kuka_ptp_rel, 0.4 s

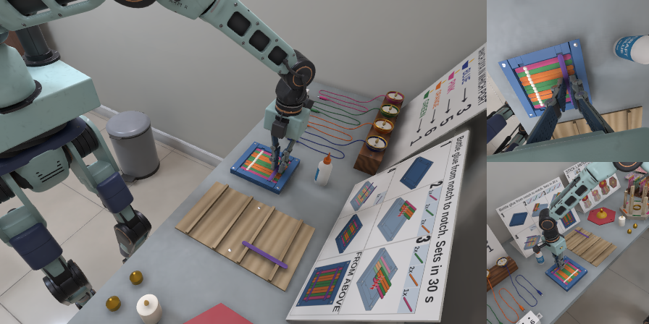R joints -29 67 23 67 -29 52 -40, 495 410 38, 0 -2 -100, 99 13 0, 9. Torso joints 430. Base. Camera 762 -125 606, -42 58 -69, 79 61 3

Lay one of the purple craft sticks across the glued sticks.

PTP_REL {A1 -0.86, A2 0.73, A3 -0.38, A4 -1.56, A5 -0.17, A6 1.36, A7 0.24}
GRIP(6.8)
